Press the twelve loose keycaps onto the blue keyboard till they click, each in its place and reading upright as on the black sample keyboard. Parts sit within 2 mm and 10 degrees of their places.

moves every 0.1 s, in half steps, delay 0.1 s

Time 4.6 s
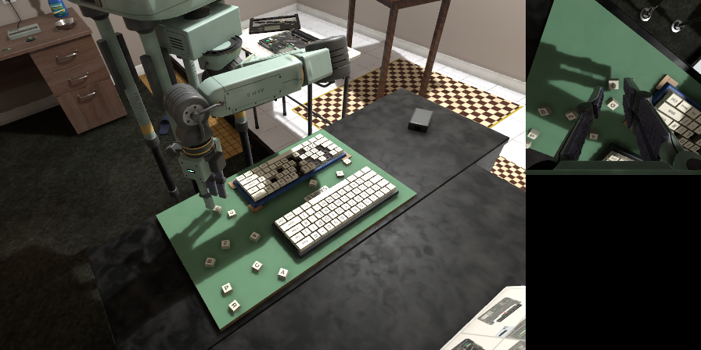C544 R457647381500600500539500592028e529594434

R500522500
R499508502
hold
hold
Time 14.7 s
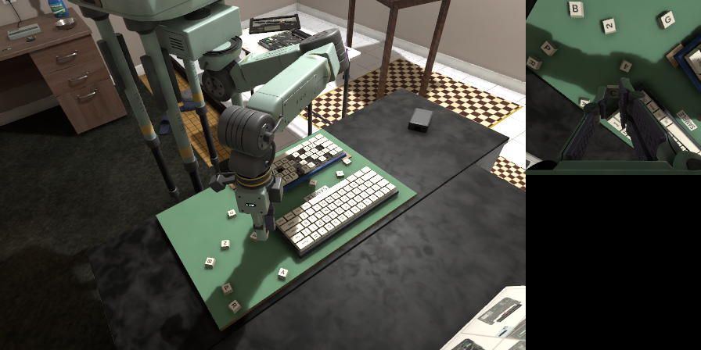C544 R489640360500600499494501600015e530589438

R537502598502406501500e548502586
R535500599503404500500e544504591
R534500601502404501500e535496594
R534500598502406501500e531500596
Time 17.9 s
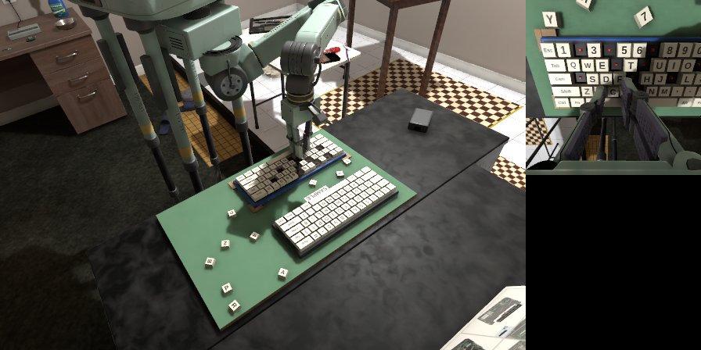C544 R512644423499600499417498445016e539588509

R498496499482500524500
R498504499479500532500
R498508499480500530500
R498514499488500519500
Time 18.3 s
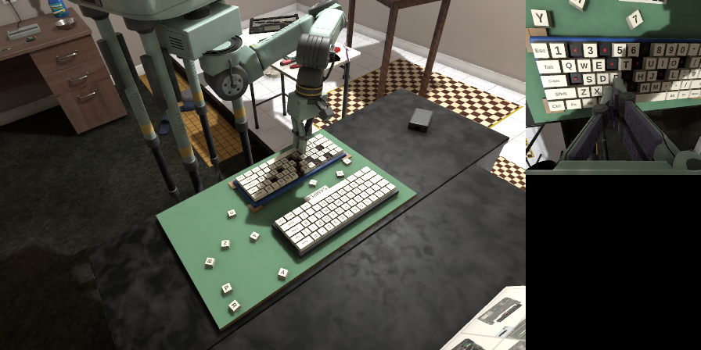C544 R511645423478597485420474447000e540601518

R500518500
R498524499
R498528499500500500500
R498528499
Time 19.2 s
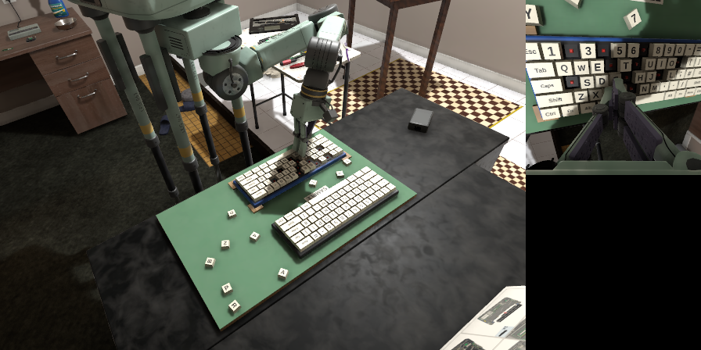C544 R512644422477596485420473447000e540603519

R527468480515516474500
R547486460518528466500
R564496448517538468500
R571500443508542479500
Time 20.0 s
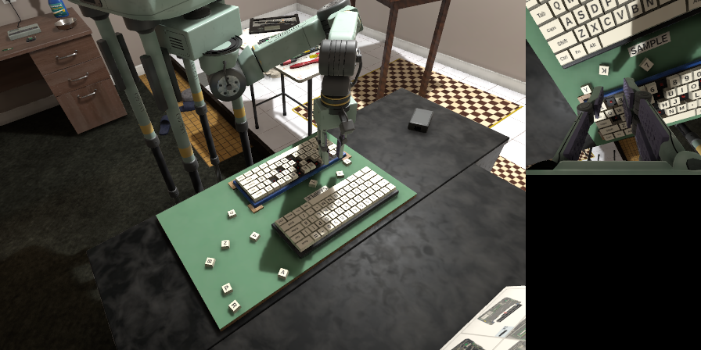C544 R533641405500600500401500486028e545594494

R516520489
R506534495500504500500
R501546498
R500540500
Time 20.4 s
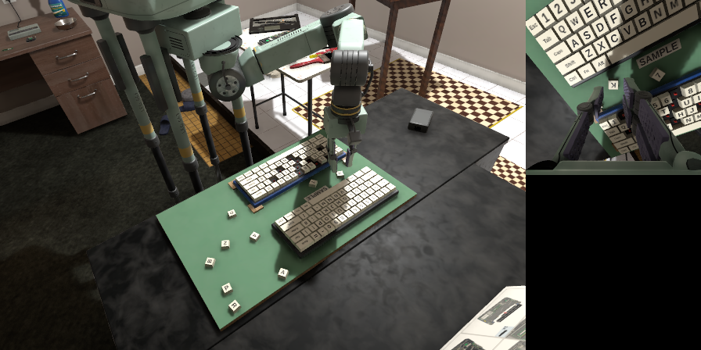C544 R535648404500600500400500490028e546598492

R499526502
hold
R500504500
hold
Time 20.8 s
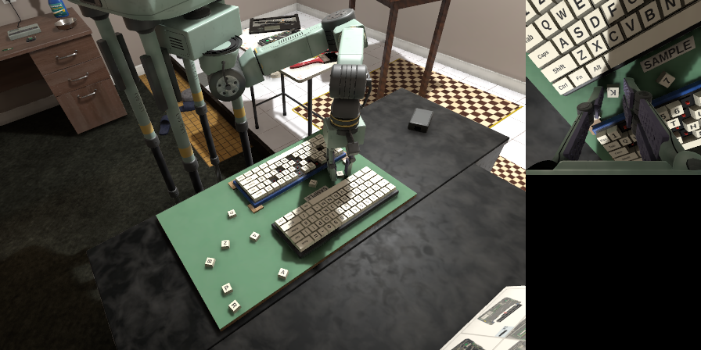C544 R535651404500600500400500490028e546600493

hold
R500500500500500500484
hold
hold
hold
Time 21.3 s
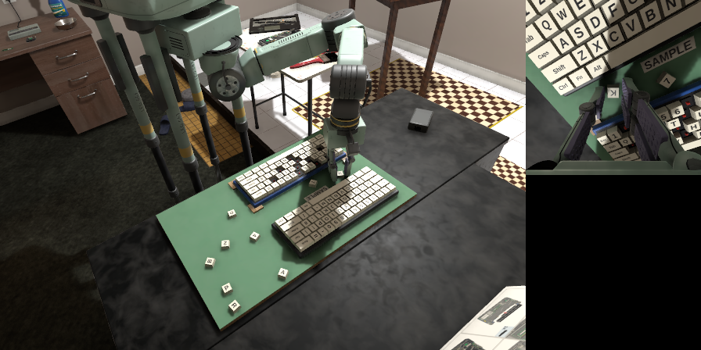C544 R535651404500600500400500490016e546600493

hold
hold
R500494500500500500494
R500462500e497490498
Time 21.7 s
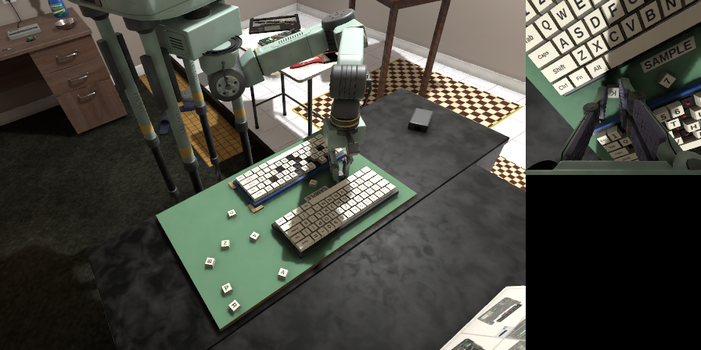C544 R535651404500600500400500490016e546599493

R498432499500502500500
R490438500500516500500
R482466501501536498500
R468488503500566500500
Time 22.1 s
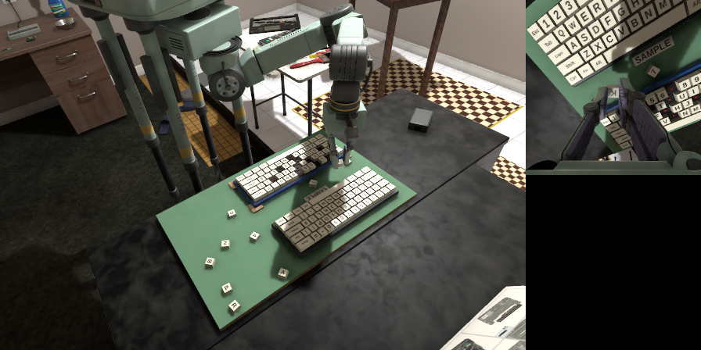C544 R532640404500600500400500508016e545596492

R456498505500590500500e502504494
R449500504500602500500e499496494
R448500503500604500500e504508488
R449500504502602501500e503504490
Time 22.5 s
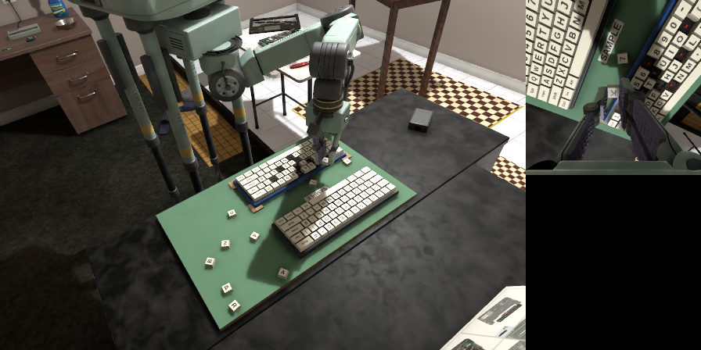C544 R523639405501600500425501566016e546597490

R449502504502602501500e500496490
R449500504500602500500e502506484
R449500504500604500500e500496487
R449500504502604501500e502500484
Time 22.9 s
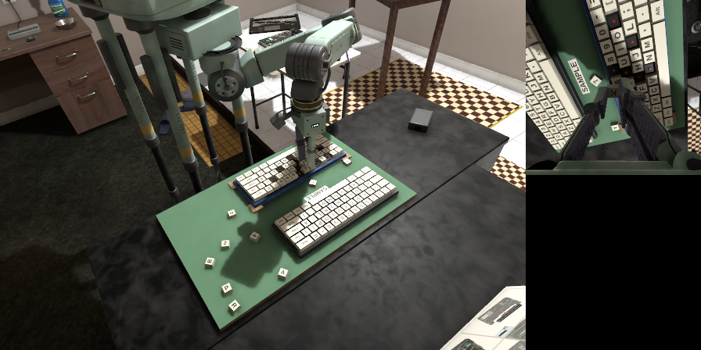C544 R512640406501600500490500599016e546597487

R449500504502604501500e502506477
R449500504502602501500e502500481
R450502503500600500500e501504476
R458504503500584500500e501504478
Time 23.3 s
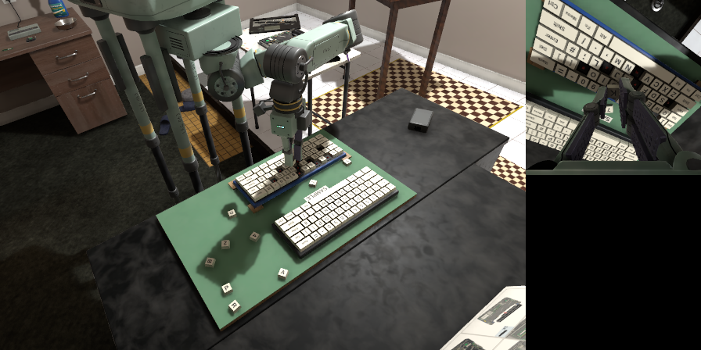C544 R500640407501600500566500575016e546597483

R469510502502564501500e498492489
R482512501502540501500e497488498
R490512500499522502500
hold
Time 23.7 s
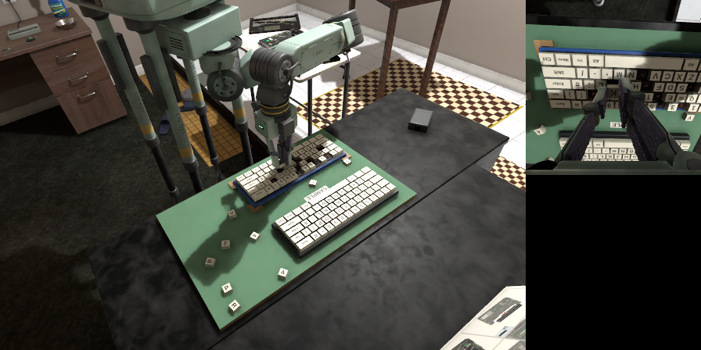C544 R497642407500600500583500556016e546596481

R500502500
hold
hold
R500510500
R499518502
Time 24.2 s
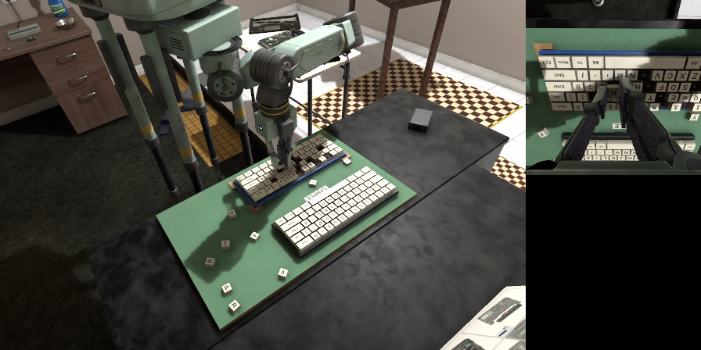C544 R497642407500600500583500556016e546597481

R499520502
R500514500
R500508500
R500504500500502500510
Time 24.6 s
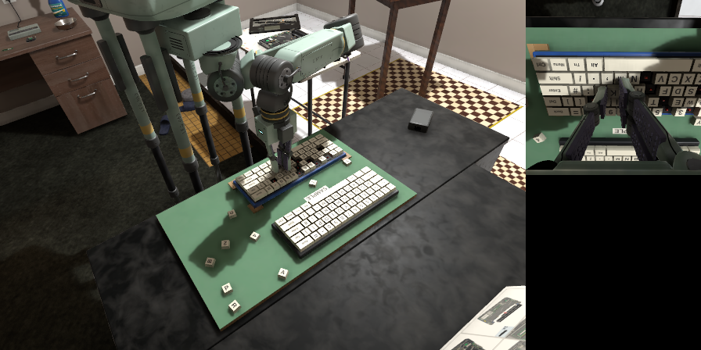C544 R496646407500600500583500556016e546599481

R500502500500502500507
hold
hold
R502500501
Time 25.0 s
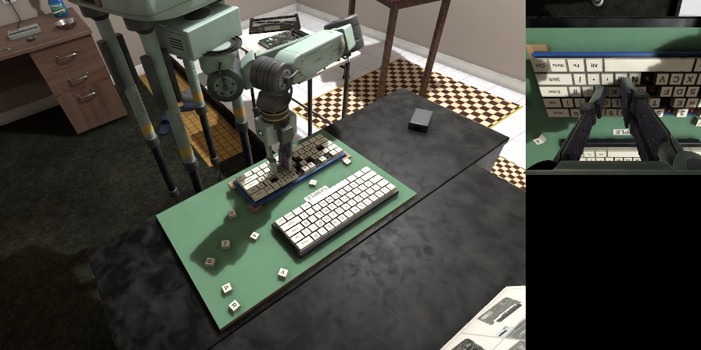C544 R496646407500600500584500555023e547599481

R502492501
R500486500502500497477
R500490500510500487500
R502498501516500475500
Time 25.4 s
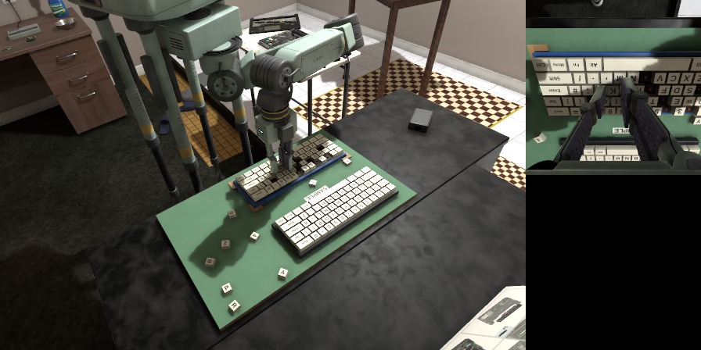C544 R497644407504600503583496555013e546596479

R502504501520500470500
R502506501520500470500
R502512501512500481500
R500518500
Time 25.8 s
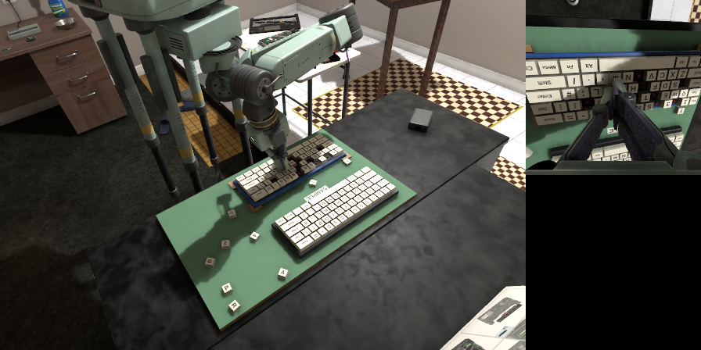C544 R497645407522596515581474553000e541587468

R500522500
R500528500500500500500
R500528500
hold
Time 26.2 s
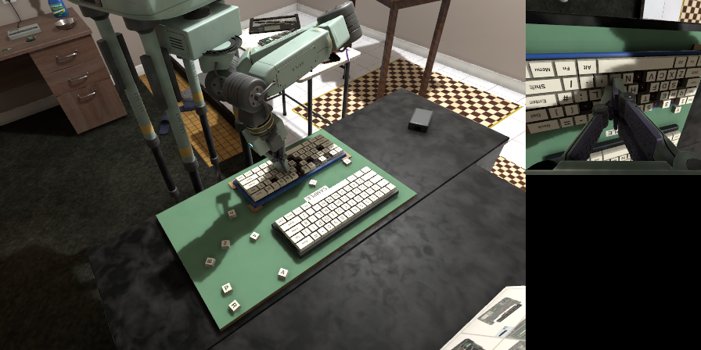C544 R497647407524596515580472553000e541587467

hold
R500494500
R498468496499500504528
R483460482492502514500
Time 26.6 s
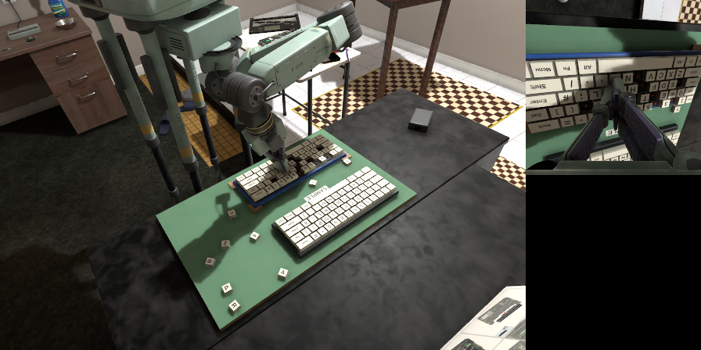C544 R497644407523596515580473553000e540586468

R464468465484506525500
R437486437480510533500e508528473
R417496415480514533500e499528442
R405500406488516519500
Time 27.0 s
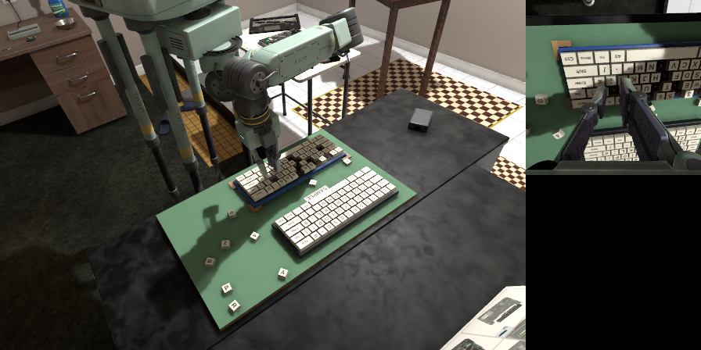C544 R485640395504600502587496550028e541590462

R405502406496516509500
R422506424499514502500
R442512441497510500500
R465516464497506500500
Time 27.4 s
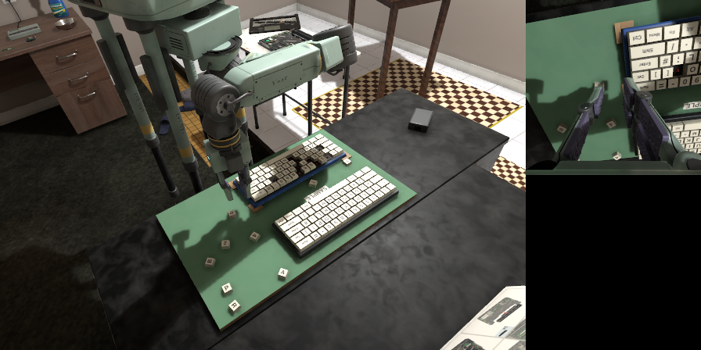C544 R469641379500600501591500541028e533591442

R480520480
R493532492500502500500
R498544499
R500540500
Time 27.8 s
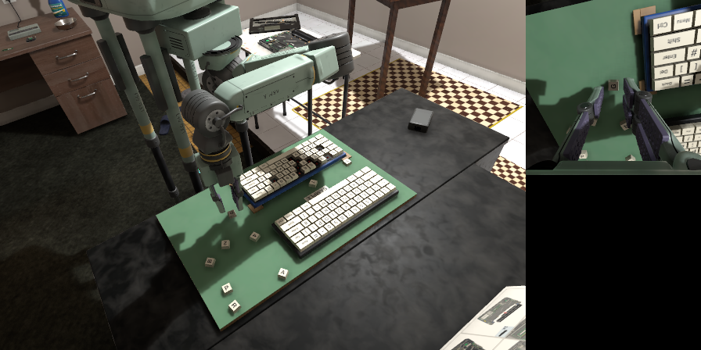C544 R466649376500600501592500539028e532593438

R500526500
hold
R502504501
hold
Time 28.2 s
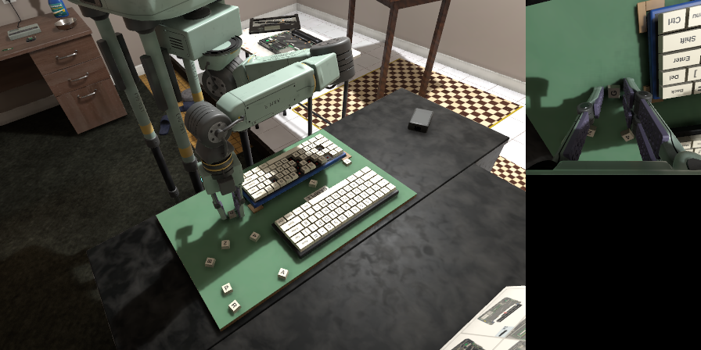C544 R466651376500600500592500539028e532595438

R500500500
R500500500500500500484
hold
R500500500
hold
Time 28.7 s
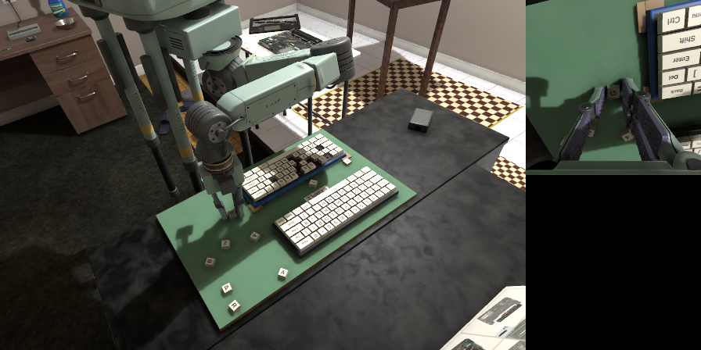C544 R466651377500600500592500539016e532595438

hold
hold
R500494500500500500494
R500462500
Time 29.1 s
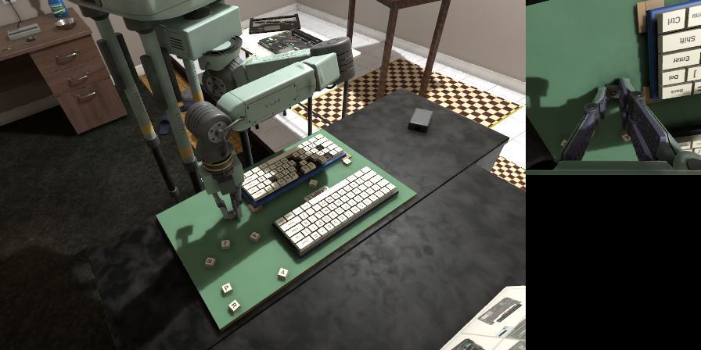C544 R466651376500600500592500539016e532595438

R502432501500498500500
R513440512500484500500
R530466527500466500500
R552490547500440500500e531488568
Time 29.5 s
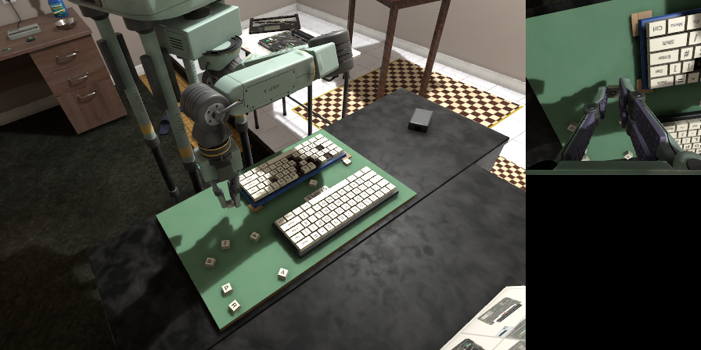C544 R468641378500600500589500546015e533589443

R570496563500416500500e542504587
R577500571500406500500e542502604
R580500573502404501500
R579500572503406500500e523492612
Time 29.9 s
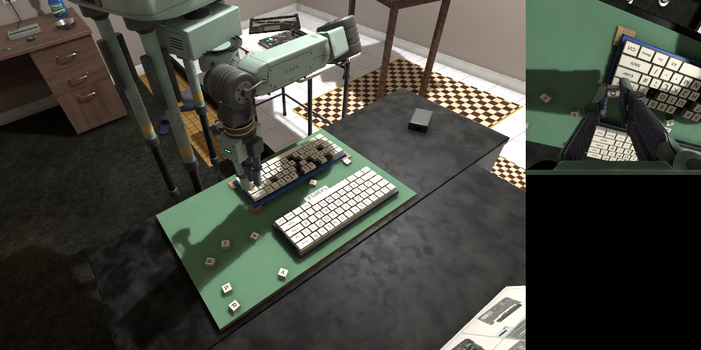C544 R482640391500600499547501588015e541589464

R579500572503406500500e522512607
R580502573503404500500e515510614
R577502571500408500500
R563504560501424498500
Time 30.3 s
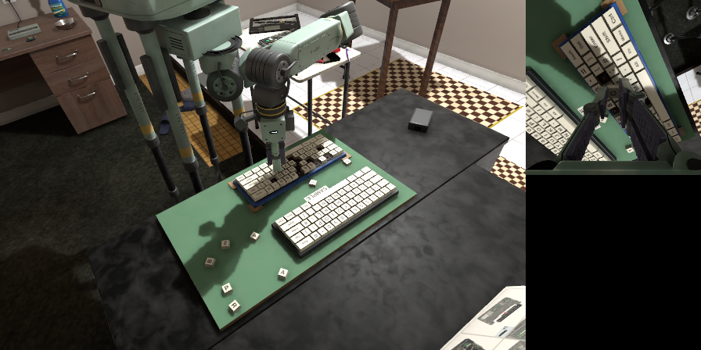C544 R499640406500600500481500598015e543590488

R548508543501440498500
R531512526501462498500
R516512515500482500500
R506508505500494500500
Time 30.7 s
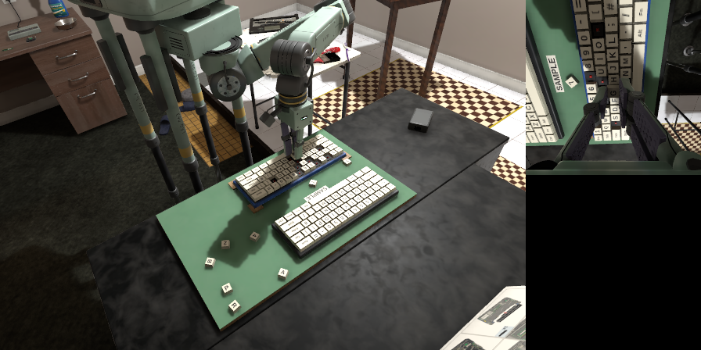C544 R508641415500600500446500584015e542589499

hold
hold
hold
R500508500
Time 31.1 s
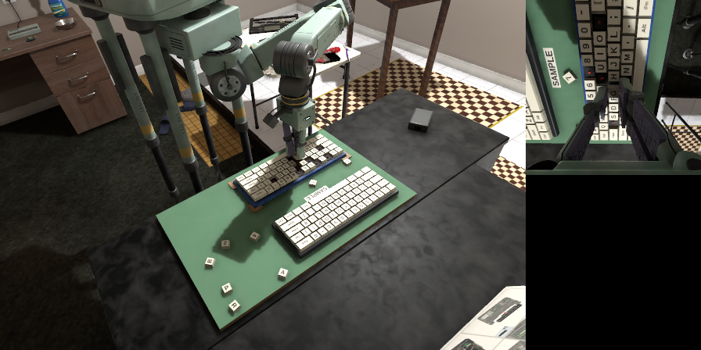C544 R508642415500600500445500583015e542589499

R500518500
R500520500
R500514500
R499508502
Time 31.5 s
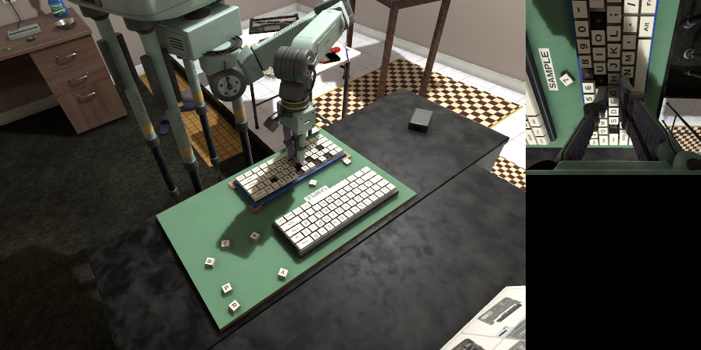C544 R508646415500600500445500583015e542590499

R500504500500500500510
R500502500500500500507
hold
hold
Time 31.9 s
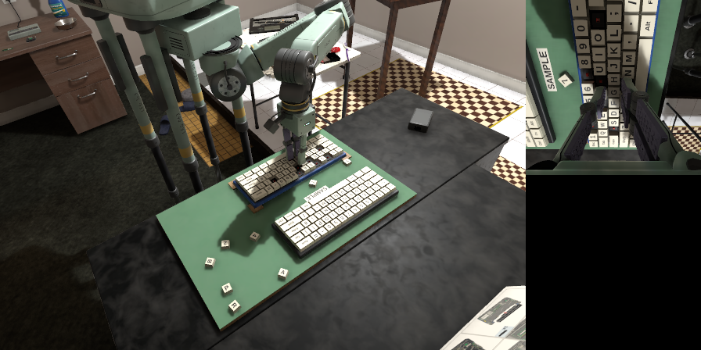C544 R508646415500600500445500583023e542590499

R500498500
R500492500
R500486500502500501477
R499490502513500510500
R499496502525500516500
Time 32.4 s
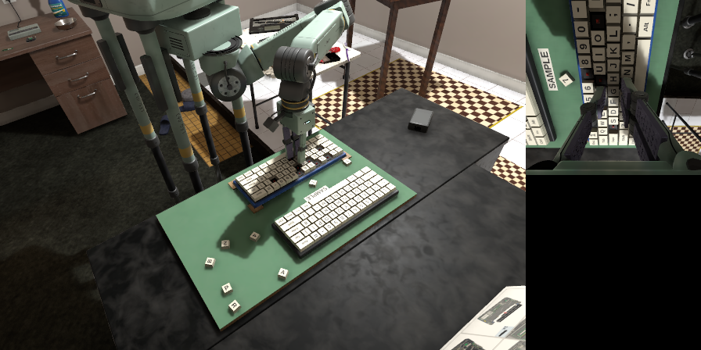C544 R508644415497600503445496583012e542590497

R500504500532500521500
R499508502530500520500
R499514502519500512500
R499520502508500503500
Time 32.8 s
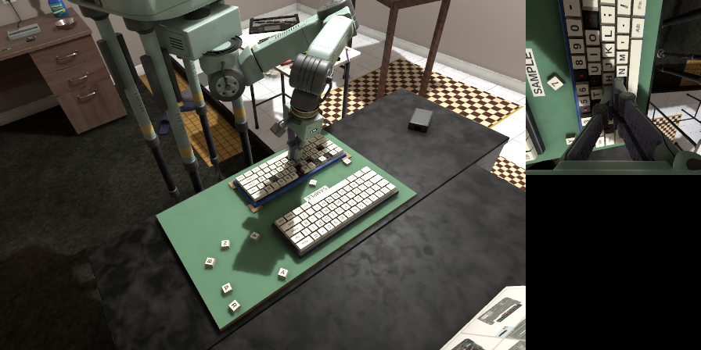C544 R508646415485596522447473580000e544591488

R500524500
R500528500
R499528502
hold
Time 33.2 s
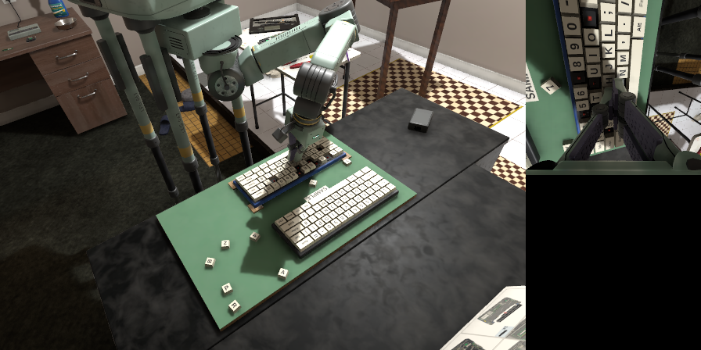C544 R508647415485596523447473580000e544592487

hold
R500494500
R498468499498500499528
R489458484486492492500
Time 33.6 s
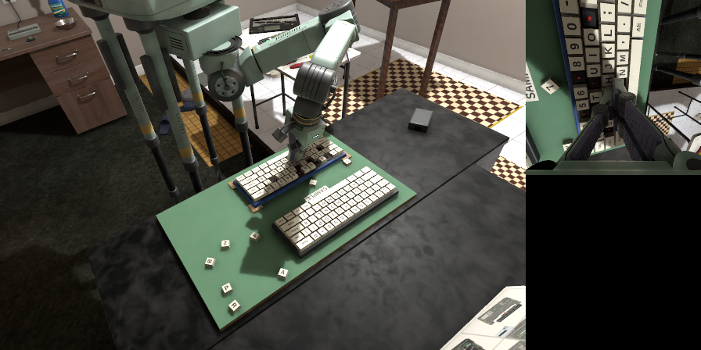C544 R508643415486597522446474580000e544591488

R475468466476484482500
R457486438471472476500e496486472
R441496413472460477500e504506428
R432500404484454485500e501514393
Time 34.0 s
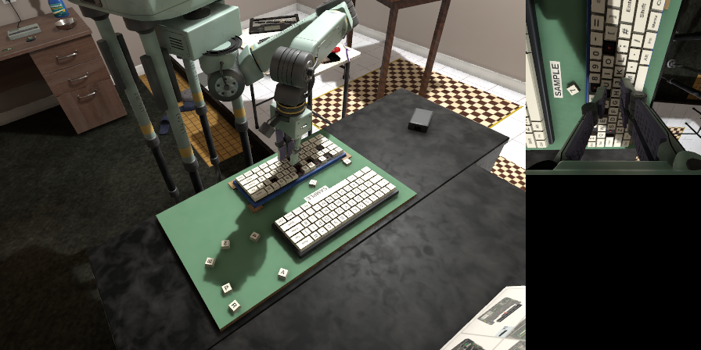C544 R498640401499600502427498568028e543587481

R429500404492454494500e490510377
R429500404498454499500e479510374
R431500405499454502500e470508380
R428500406499454502500e457496388
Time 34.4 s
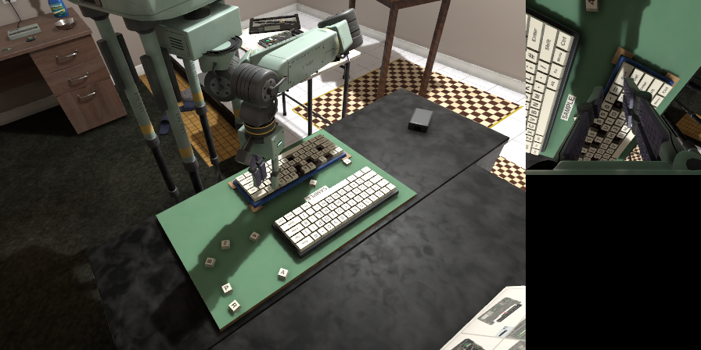C544 R485640383500600501410500544028e538589456

R429500404498454499500e452502391
R433500407498454499500e447512395
R431504408499454502500e441510403
R445516423499462502500
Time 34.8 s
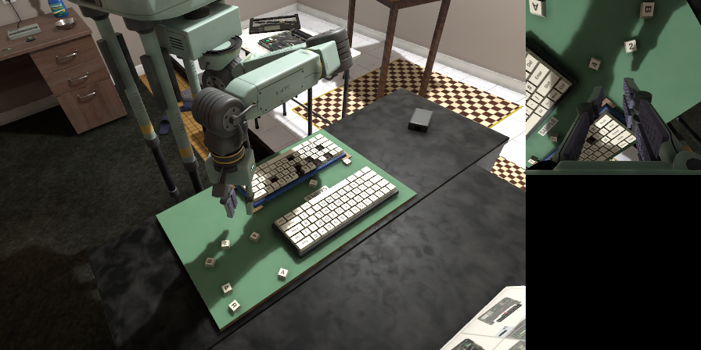C544 R469641362500600501400500509028e527590433

R458528443498472499500
R476540465498482499500
R487544480
R498536493499498502500
